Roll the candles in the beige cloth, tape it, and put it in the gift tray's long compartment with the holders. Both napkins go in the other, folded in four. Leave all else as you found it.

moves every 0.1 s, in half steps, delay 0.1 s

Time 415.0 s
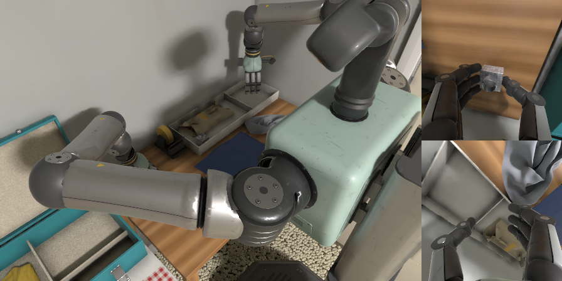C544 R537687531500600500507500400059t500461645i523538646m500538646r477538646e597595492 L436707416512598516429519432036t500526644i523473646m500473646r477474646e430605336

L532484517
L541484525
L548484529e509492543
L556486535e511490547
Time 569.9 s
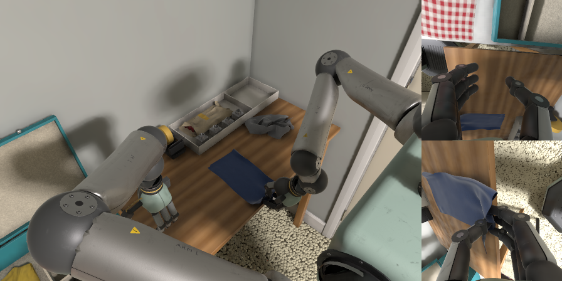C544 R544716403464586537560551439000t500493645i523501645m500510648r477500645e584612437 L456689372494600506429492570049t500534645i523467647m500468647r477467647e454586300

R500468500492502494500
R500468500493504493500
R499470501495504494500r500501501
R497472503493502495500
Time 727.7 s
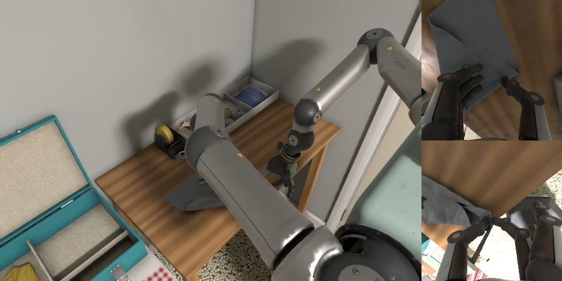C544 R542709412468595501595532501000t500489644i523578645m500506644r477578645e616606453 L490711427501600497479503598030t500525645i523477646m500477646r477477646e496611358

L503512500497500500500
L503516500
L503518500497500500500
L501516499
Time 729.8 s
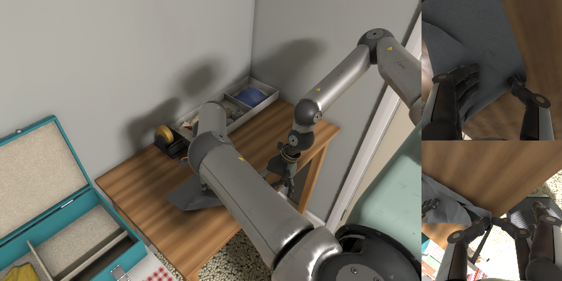C544 R542709412468595501595532501000t500489644i523578645m500506644r477578645e616606453 L491718425501600497480503598052t500538645i523469646m500468647r477468646e496616359

L502500490t500508499i500494500m500494500r500494500
L502500490500500500500i500496500m500496500
L500500492t500508499i500494500m500493500r500493500
L500498492t500505500m500496500r500496500
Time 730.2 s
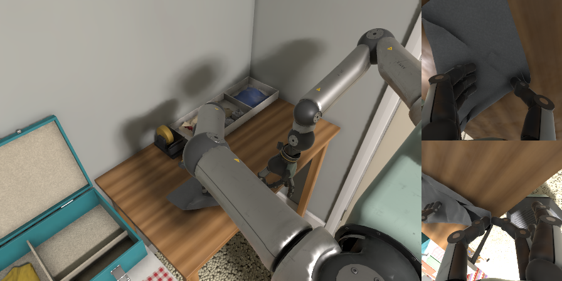C544 R542709412468595501595532501000t500489644i523578645m500506644r477578645e616606453 L491718424501600497480503598063t500544644i523463646m500463647r477463646e494615357

L502498490t500507500i500494500m500494500r500494500
L502498490501500501500t500504500i500496500m500497500r500497500
L500498492t500505500i500494500m500494500r500494500
L500498492t500500501i500497500m500497500r500497500
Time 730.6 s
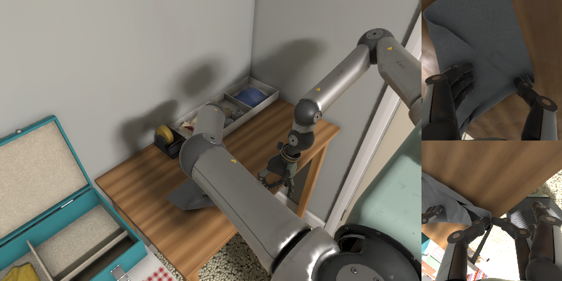C544 R542709412468595501595532501000t500489644i523578645m500506644r477578645e616606453 L492718423500600497479503598075t500551644i523458646m500458647r477458646e492615356

L500498492t500500501i500494500m500494500r500494500
L502498490t500497500i500498500m500498500r500498500
L503498492t500501500i500495500m500495500r500495500
L503498492t500499500i500499500m500498500r500498500
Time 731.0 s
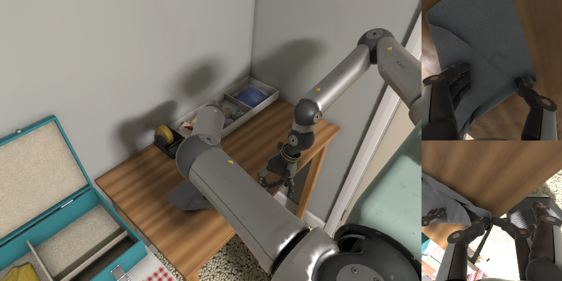C544 R542709412468595501595532501000t500489644i523578645m500506644r477578645e616606453 L492718422500600497479503598081t500552645i523453647m500453647r477453646e491614355

L502498490t500503500i500495500m500495500r500495500
L500498492t500500501i500499500m500499500r500499500
L500498492t500503500i500496500m500496500r500496500
L500498492t500501500i500499500m500499500r500499500
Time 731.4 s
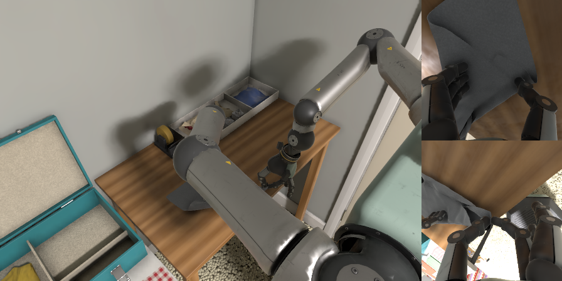C544 R542709412468595501595532501000t500489644i523578645m500506644r477578645e616606453 L492718420500600497479503598085t500552645i523449647m500449647r477449647e490614354

L500500492t500504500i500496500m500496500r500496500
L502500490t500501500i500499500m500499500r500499500
L502498490t500504500i500496500m500496500r500496500
L502498490501500499500t500502500i500499500m500499500r500499500
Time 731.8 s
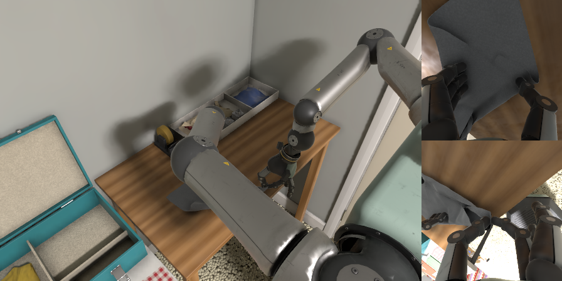C544 R542709412468595501595532501000t500489644i523578645m500506644r477578645e616606453 L492718420500600497479503598089t500554645i523447647m500447647r477447647e489613353

Lt500505500i500496500m500496500r500496500
L500498492t500501500i500499500m500499500r500499500
L502498490t500504500i500496500m500496500r500496500
L502498490t500501500i500499500m500499500r500499500
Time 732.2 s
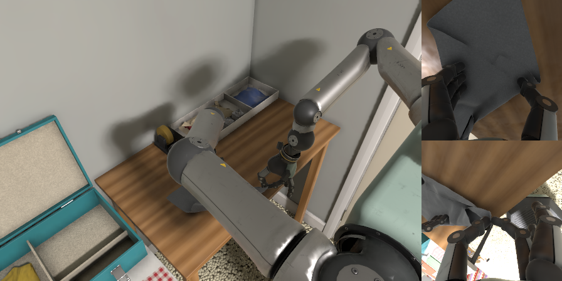C544 R542709412468595501595532501000t500489644i523578645m500506644r477578645e616606453 L492718418501600498479502598095t500557645i523445647m500444647r477445647e487613352

L502498490t500504500i500496500m500496500r500496500
L502498490t500501500i500499500m500499500r500499500
L503500492t500504500i500496500m500496500r500496500
L502500493t500501500i500499500m500499500r500499500
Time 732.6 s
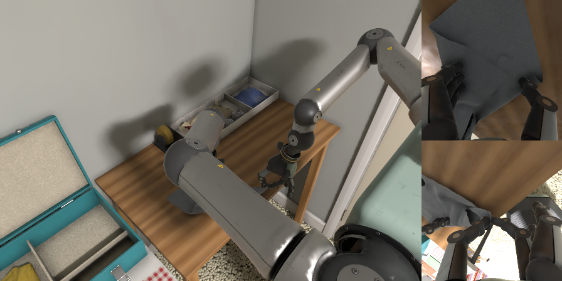C544 R542709412468595501595532501000t500489644i523578645m500506644r477578645e616606453 L493718417501600498479502598101t500560645i523442647m500441647r477441647e486613351

L500498494t500505500i500496500m500496500r500496500
L500498494t500508500i500493500m500493500r500493500
Lt500509500i500490500m500490500r500490500
Lt500507501i500491500m500491500r500491500
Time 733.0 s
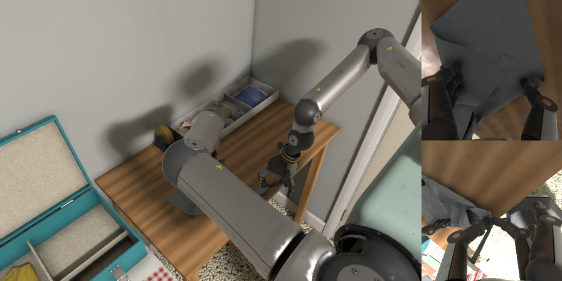C544 R542709412468595501595532501000t500489644i523578645m500506644r477578645e616606453 L493718416501600498479502598109t500564645i523438647m500437647r477437647e485613350

Lt500508500i500494500m500494500r500494500
Lt500508499
Lt500506498
hold
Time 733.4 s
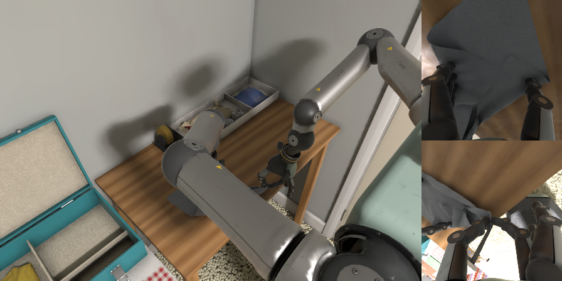C544 R542709412468595501595532501000t500489644i523578645m500506644r477578645e616606453 L493718416501600498479502598126t500574645i523428647m500428647r477428647e485613350

Lt500499500
Lt500495502i500502500m500502500r500502500
Lt500491503i500504501m500504501r500504501
L500498497501500501500t500492503
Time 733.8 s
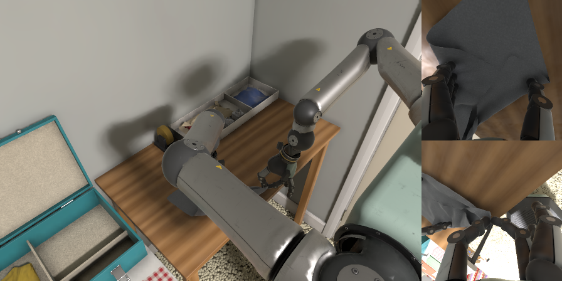C544 R542709412468595501595532501000t500489644i523578645m500506644r477578645e616606453 L493718416501600498479502598126t500575645i523428647m500428647r477428647e485613350

Lt500495502
Lt500498501m500500499
Lt500501500i500499500r500499500
L500498497496500498500t500501499i500499499m500498499r500499499
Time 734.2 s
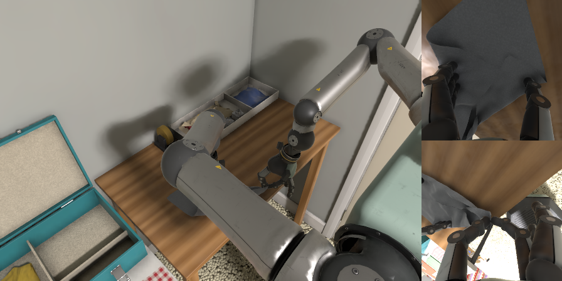C544 R542709412468595501595532501000t500489644i523578645m500506644r477578645e616606453 L493718416500600499479501598122t500571647i523431648m500431648r477431648e485612350

L500496497492500497500t500502499i500498499
R500498497 L500492500487500498500r500499499
L500490500482500498500
L500488500480500496500t500502499i500498500m500498500r500497500
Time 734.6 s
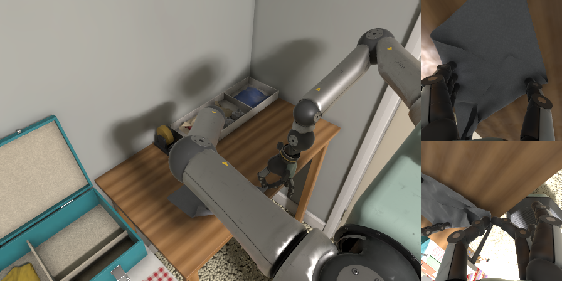C544 R542709412468595501595532501000t500489644i523578645m500506644r477578645e616606453 L493717416502600494479507598125t500572646i523430647m500429647r477430647e488613353

R500498497 L499490499479498495500t500502499
L497494494479498495500t500502499m500499500
L500492497485500498500e590534543
L503494497492500500500e561524529
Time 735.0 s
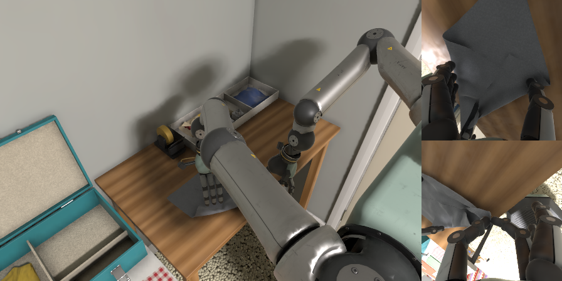C544 R542709411468595501595532501000t500489644i523578645m500506644r477578645e616606453 L493714416505597478480522595126t500575645i523428647m500427647r477427647e503616362

L503496492494500500500e529508511
R501500499501498499500 L501500480497498500500e490494498
R504500499501496499500 L500500470497496500500e469484490
R506498500500496500500 L502498463497494500500e457478479
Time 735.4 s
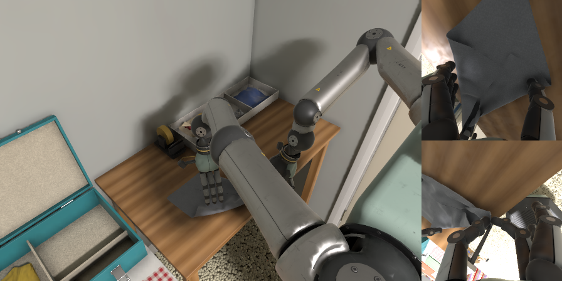C544 R542709412469595501595531502000t500489644i523578645m500506644r477578645e615606453 L493714416506597476479525595126t500576644i523428647m500428647r477427647e508617365

R508498503500494500500 L504498456499492501500t500498501e445478472
R511498503500492500500 L505498452500490500500
R511498503500492500500 L506498449499490499500
R511500503500492500500 L506500446499490499500e452484465
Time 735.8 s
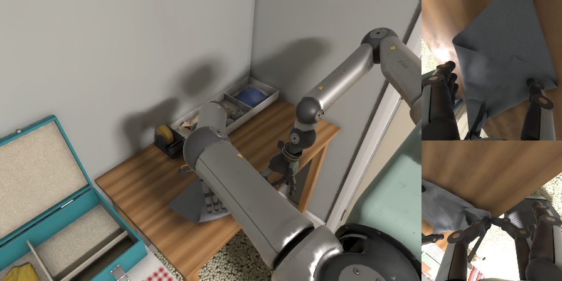C544 R544709413469595499595531507000t500489644i523578645m500506644r477578645e619606453 L493714407507597476473525593126t500575645i523428647m500428647r477427647e495611358

R510500505500490500500 L507498448500490500500e454482464
R510500505500490500500 L509498447500488500500t500498501e458488462
R508500503500490500500 L510498448499488499500
R507498502500492500500 L511498452499490499500t500499500
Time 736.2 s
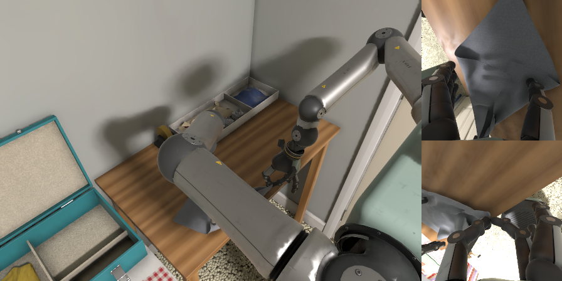C544 R546710414469595497594531514000t500489644i523578645m500506644r477578645e623606454 L495714396509597476465525590126t500574645i523428647m500428647r477427647e484608349

R508500500499492499500 L514500458500492500500
R507498499500492500500 L515500460500492500500
R506498500500492500500 L518500460500492500500
R506500500500490500500 L521500457500490500500
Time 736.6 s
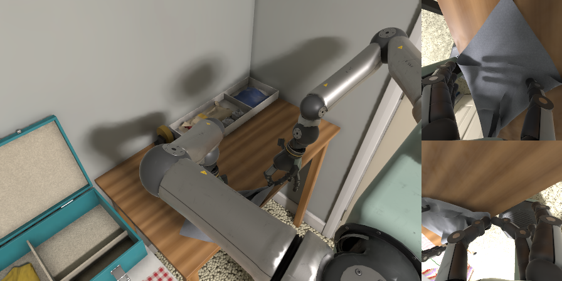C544 R548710415469595494593531519000t500489644i523578645m500506644r477578645e626606454 L498714387510597477459525588126t500574645i523428647m500428647r477427647e476607341

R504500499500490500500 L524500457500490500500
R506500497500490500500 L525500456500490500500
R506498497499490499500 L525500456500490500500
R506498497500490497500 L526500455500492500500t500500501
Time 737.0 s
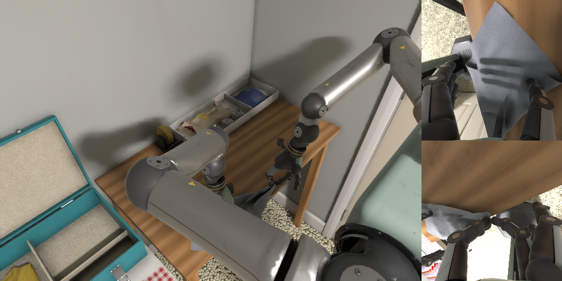C544 R549710415470595492591531526000t500489644i523578645m500506644r477578645e627606454 L503714378512597478452525584126t500574645i523428647m500428647r477427647e471608335

R504498499501490499500 L526500458500492500500
R504500499500490500500 L526500458500492500500
R504500499500492500500 L525500459499492499500
R504500499500494500500 L523500466499492499500t500498501
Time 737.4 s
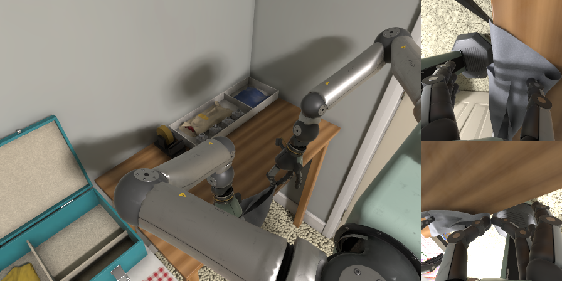C544 R550710415472595490589530533000t500489644i523578645m500506644r477578645e628606454 L509714370513597480447524582126t500576645i523428647m500428647r477427647e467609329

R503498500501494499500 L519502470500494500500
R501498499501494499500 L515502475500496500500
R501498499500496500500 L511500479499496499500t500497501
L506502486t500497500
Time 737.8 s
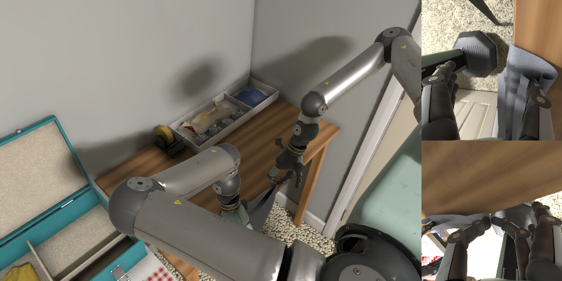C544 R551710415473596489588529537000t500489644i523578645m500506644r477578645e628606454 L513714365513597481444523579126t500576645i523428647m500428647r477427647e465610325

R501498499500498500500 Lt500497500
Lt500497500
hold
L500500497
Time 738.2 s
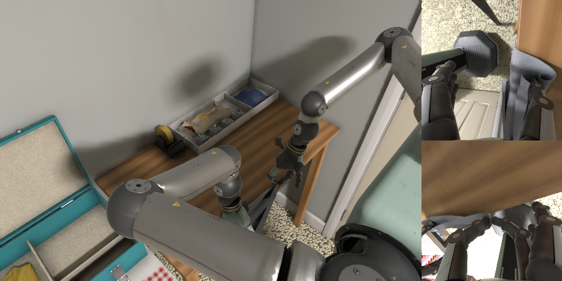C544 R551710415473596488588530538000t500489644i523578645m500506644r477578645e629606454 L514715363514597481443524579126t500574644i523428647m500428647r477427647e465611324

hold
Lt500498501
hold
hold
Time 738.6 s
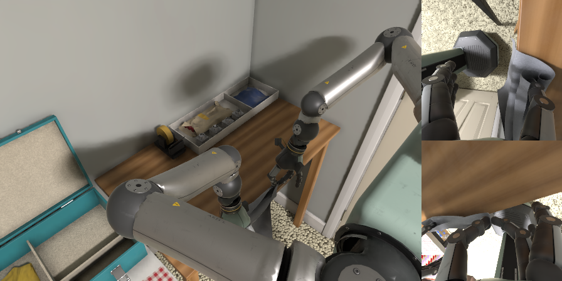C544 R551710415473596488588530538000t500489644i523578645m500506644r477578645e629606454 L514715363514597481443524579126t500574644i523428647m500428647r477427647e465611324

hold
hold
hold
hold
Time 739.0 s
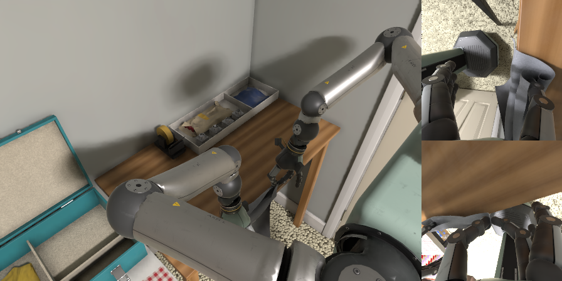C544 R551710415473596488588530538000t500489644i523578645m500506644r477578645e629606454 L514714363514597481443524579126t500574645i523428647m500428647r477427647e465611324

Lt500499502
hold
Lt500499501
R500500497
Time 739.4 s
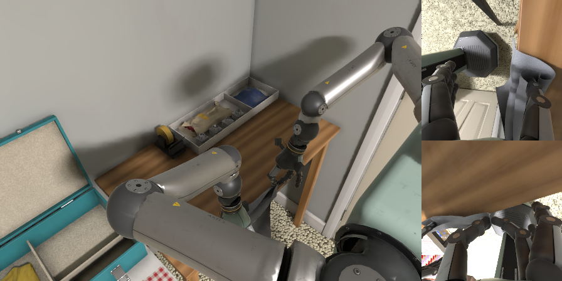C544 R551710415473596488588530538000t500489644i523578645m500506644r477578645e629606454 L514714363514597481443524579126t500574646i523428647m500428647r477427647e465611324

hold
hold
hold
hold
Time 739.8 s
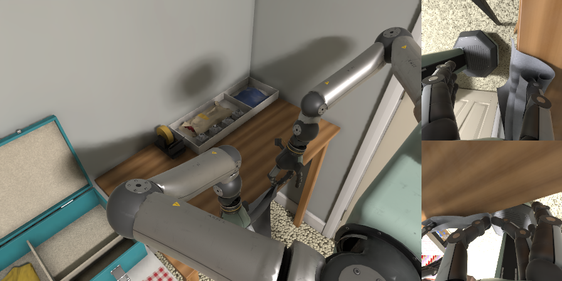C544 R551710415473596488588530538000t500489644i523578645m500506644r477578645e629606454 L514714363514597481443524579126t500573646i523428647m500428647r477427647e465611324

hold
Lt500500499
hold
hold
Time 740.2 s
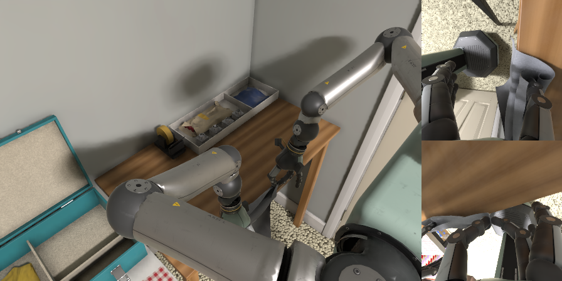C544 R551710415473596488588530538000t500489644i523578645m500506644r477578645e629606454 L514714363514597481443524579126t500574645i523428647m500428647r477427647e465611324

hold
hold
hold
hold
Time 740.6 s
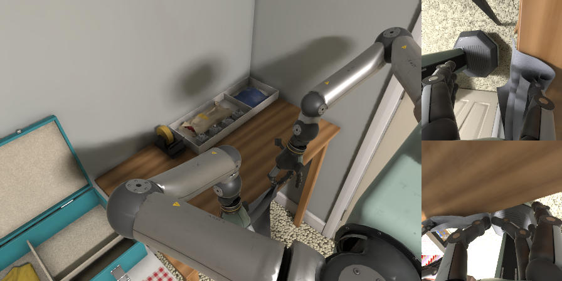C544 R551710415473596488588530538000t500489644i523578645m500506644r477578645e629606454 L514714363514597481443524579126t500574644i523428647m500428647r477427647e465611324

Lt500500501
hold
R500498497500502500500 L497502500
L494502503
R500498497501504499500 L491502508500502500500
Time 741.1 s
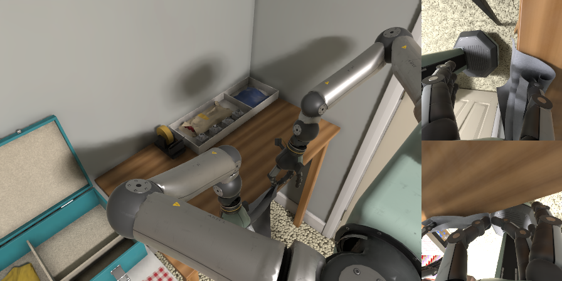C544 R551710415473596489588530537000t500489644i523578645m500506644r477578645e629606454 L514714363514597481443524579126t500574645i523428647m500428647r477427647e465611324

R499500496501506499500 L488502514
R497500494500508500500 L483502518499504499500
R499498493500510500500 L479502522500506500500t500501499
R499498493500514497500 L476502524500506500500e510488518
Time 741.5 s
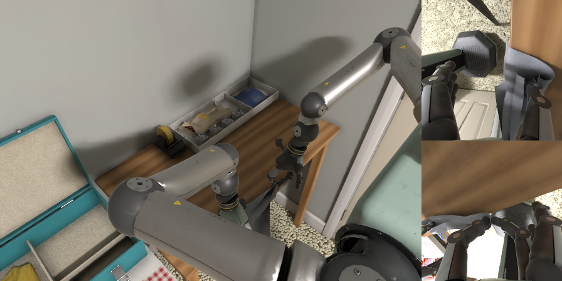C544 R551710414473596490590529534000t500489644i523578645m500506644r477578645e627606454 L511714366513597481444523580126t500573646i523428647m500428647r477427647e465610325

R499500493500514497500 L476502527500506500500t500502499e513490521
R499500493500514497500 L473500530500506500500
R498498491501514499500 L474500531500506500500
R498498491501516499500 L474500531500506500500
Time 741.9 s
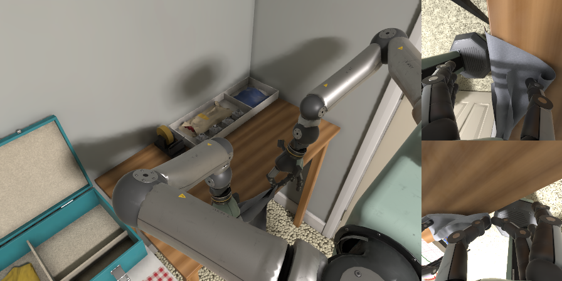C544 R550711413474596493593527524000t500489644i523578645m500506644r477578645e625606454 L506715372512597481448522583126t500574645i523428647m500428647r477427647e467608328

R498500491500516497500e477494499 L477500529500508500500
R499500493500514497500 L477500526500508500500
R499500493500514500500 L477500526501506501500
R499500493500514500500 L480500526501506501500
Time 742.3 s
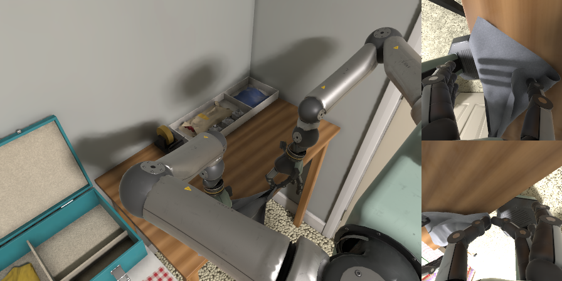C544 R550711412474597496596526513000t500489644i523578645m500506644r477578645e621605454 L501715379511598481453522585126t500574645i523428647m500428647r477427647e469608332

R499500493500516500500 L486500526500506500500
R499500493500516500500 L487500528500506500500
R498500491499516499500 L489500529501506501500
R498498491499518499500 L490500533503508500500
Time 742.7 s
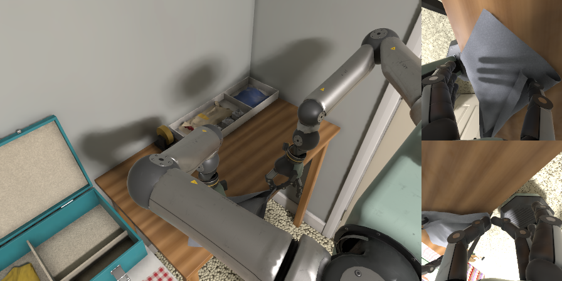C544 R549711411474597499597526502000t500489644i523578645m500506644r477578645e619606453 L497715385509598481457521588126t500575645i523428647m500428647r477427647e472608336

R498498491500520500500 L490500536503508500500
R498500491500518500500 L492500536501508501500
R499500493500518500500 L497500535500508500500
R499500493500518500500 L497500535500508500500
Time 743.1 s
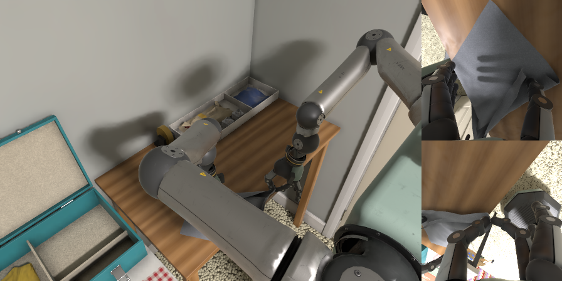C544 R549711409474597501596526488000t500489644i523578645m500506644r477578645e615607453 L494715393508598482462520590126t500575645i523428647m500428647r477427647e477608342

R499500493499518499500 L497498532501506501500
R498500491499516499500 L497500530501506501500
R499500493500514500500 L497500527501506499500
R500500494500512500500 L497498521503504500500t500499500
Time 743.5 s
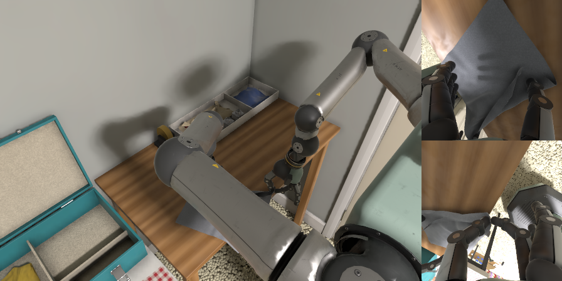C544 R548712408475597504594525475000t500489644i523578645m500506644r477578645e612607453 L494715401506598482467520592126t500575645i523428647m500428647r477427647e483609348

R500500494500508500500 L499500517501504501500
R499500496500506500500 L501500510
L500498503
R500498497 Lt500501500
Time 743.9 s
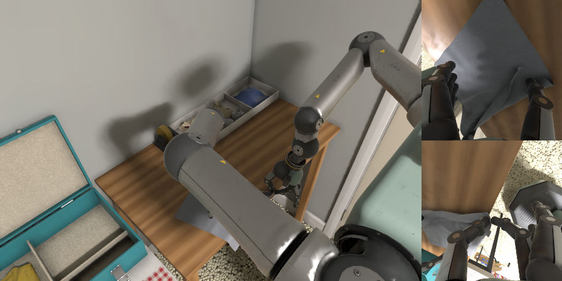C544 R548712408476597505592525469000t500489644i523578645m500506644r477578645e610608452 L493715405506598482470519593126t500573645i523428647m500428647r477427647e486609351

hold
hold
hold
hold
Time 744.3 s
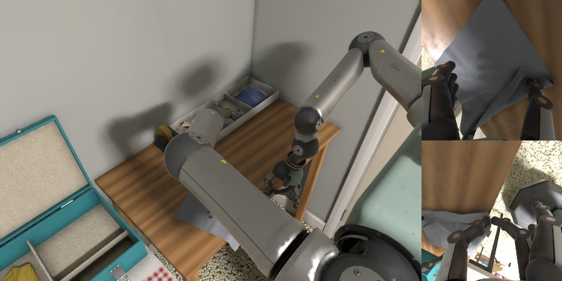C544 R548712408476597505592525468000t500489644i523578645m500506644r477578645e610608452 L493715405506598482470519593126t500574645i523428647m500428647r477427647e486609351

L500500500
hold
L500500500
hold
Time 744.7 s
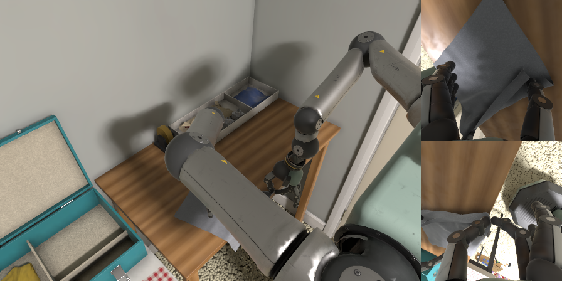C544 R548712408476597505592525468000t500489644i523578645m500506644r477578645e610608452 L493715406506598482470518593126t500574645i523428647m500428647r477427647e487609352

hold
hold
hold
hold
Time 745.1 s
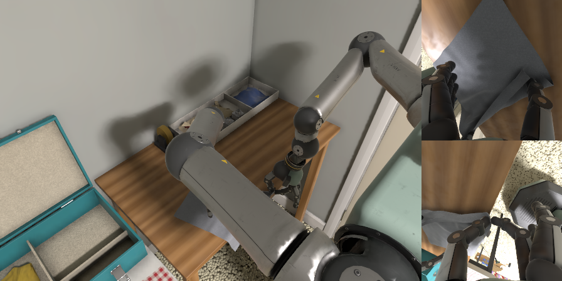C544 R548712408476597505592525468000t500489644i523578645m500506644r477578645e610608452 L493715406506598483470518593126t500574645i523428647m500428647r477427647e487609352

Lt500501499
R500498500500502500500 L500500500
R500498503e493492498 L500500503
R501498507501506499500e496492498 L500498508499502499500
R502500511501508499500 L499498511
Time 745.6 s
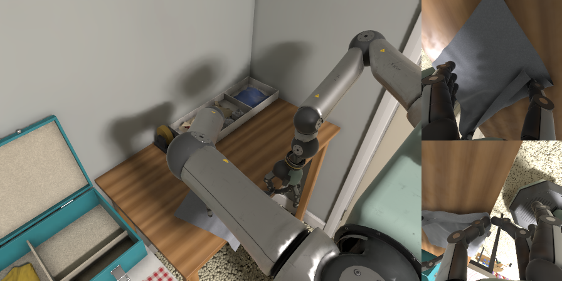C544 R548712408476597506591525468000t500489644i523578645m500506644r477578645e610607452 L493715407506598482470518593126t500574645i523428647m500428647r477427647e487610352

R503500516499510499500 L498500515500502500500t500501500
R503498519499510499500 L498500518
R503498519501510499500 L499500520500502500500
R503500516501510499500 L498500518t500501500
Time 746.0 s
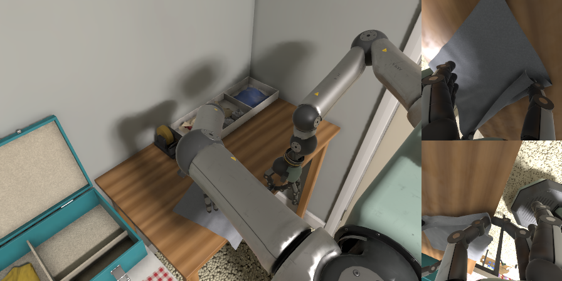C544 R549712412477597507589524461000t500489644i523578645m500506644r477578645e612607452 L492715411506598482471519594126t500574645i523428647m500428647r477427647e491611355

R502500514500510497500 L498500515500502500500
R502500511500508497500 L498500513
R500498508500506500500 L500500508500502500500
R501498504500504500500 L498500504
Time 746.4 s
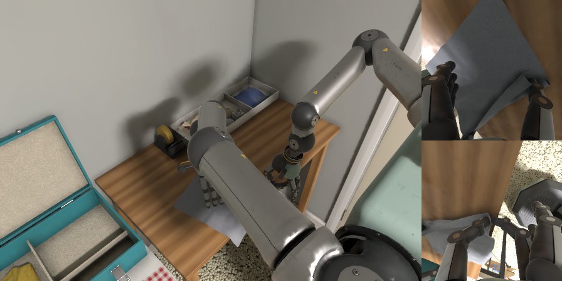C544 R549712416479597509586523455000t500489644i523578645m500506644r477578645e612606453 L492715415505598482473519594126t500574645i523428647m500428647r477427647e497613359

R501498501 L500500500
hold
hold
hold
hold
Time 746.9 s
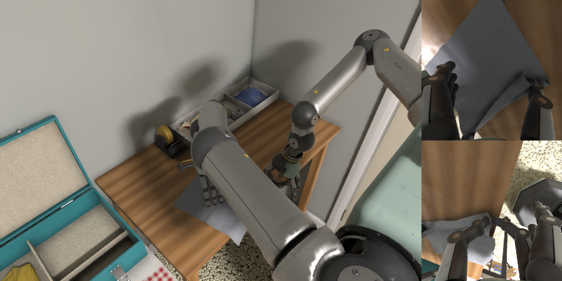C544 R549712417479597509586522454000t500489644i523578645m500506644r477578645e613606453 L492715416505598482473518595126t500574645i523428647m500428647r477427647e498613360

R499500499500502500500 L497500497
R496500498 L494500500
R493498501501502499500 L491500502500498500500
R491498502501504499500 L490500504
R489498502500504500500 L486502505500498500500
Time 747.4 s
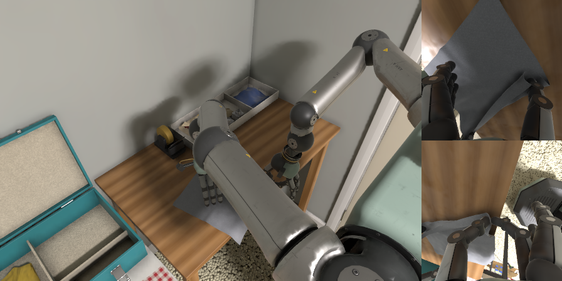C544 R548712417480597509585522453000t500489644i523578645m500506644r477578645e612606453 L491715417505598483473518595126t500574645i523428647m500428647r477427647e500614361

R489498502500504500500 L486502505
R491498502500504500500 L487502504501498501500
R493498501 L490502501
R494498500501502499500 L493502498
